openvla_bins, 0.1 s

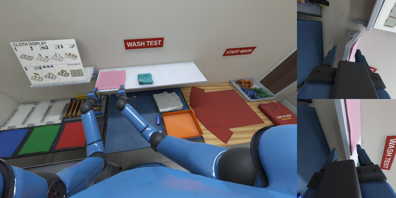R -215 -74 832, -19 -51 84, -7 -84 -53, 62. L -423 -53 816, -14 -52 84, -5 -84 -53, 60. Base. Head -6 52. Camera 1761, 0 -62 -79

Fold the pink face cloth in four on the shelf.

128 127 130 128 128 128 168 128 127 130 128 127 129 163 128 128 128 128 128
